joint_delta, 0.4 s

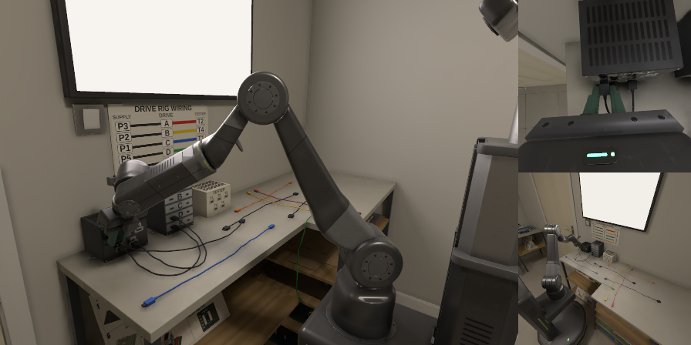R joints -36 43 77 -28 39 54, 659 285 72, 50 0 -86, 1 -100 0, 19. Torso joints 330. Base. Camera -85 652 459, 56 -79 -25, -81 -59 2

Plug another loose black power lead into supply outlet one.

R509516468513510477481 B500500500
